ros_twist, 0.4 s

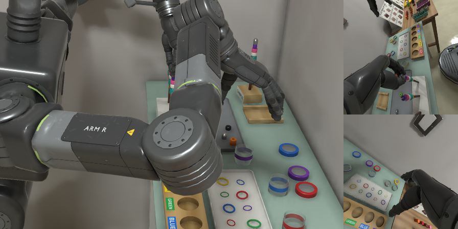R 471 -98 1055, 0 0 -100, 100 0 0, 96, tips 15 -12 123, 21 106 124, 4 106 125, -13 107 122, -28 104 102. L 366 291 962, 0 1 -100, -44 90 1, 5, tips 15 -38 124, 24 -57 126, 7 -58 125, -10 -42 56, -22 -42 51. Base. Camera 235 -1071 1584, 8 87 -48, 100 -7 4

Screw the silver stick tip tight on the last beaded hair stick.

right_twist: {linear: {x: 0.001, y: 0.000, z: -0.001}, angular: {x: 0.00, y: 0.00, z: 0.00}}
right_gripper: {position: 0.096}
right_thumb: {thumb_x: 0.000, thumb_y: 0.000, thumb_z: 0.000}
right_index: {index_x: 0.000, index_y: 0.000, index_z: 0.000}
right_middle: {middle_x: 0.000, middle_y: 0.000, middle_z: 0.000}
right_ring: {ring_x: 0.000, ring_y: 0.000, ring_z: 0.000}
right_little: {little_x: 0.000, little_y: 0.000, little_z: 0.000}
left_twist: {linear: {x: 0.002, y: 0.001, z: 0.000}, angular: {x: -0.01, y: 0.00, z: -0.97}}
left_gripper: {position: 0.000}
left_thumb: {thumb_x: -0.001, thumb_y: 0.025, thumb_z: 0.006}
left_index: {index_x: 0.004, index_y: -0.013, index_z: 0.004}
left_middle: {middle_x: 0.001, middle_y: -0.009, middle_z: 0.004}
left_ring: {ring_x: 0.000, ring_y: 0.000, ring_z: 0.000}
left_little: {little_x: 0.000, little_y: 0.000, little_z: 0.000}
cmd_vel: {linear: {x: 0.000, y: 0.000}, angular: {z: 0.000}}
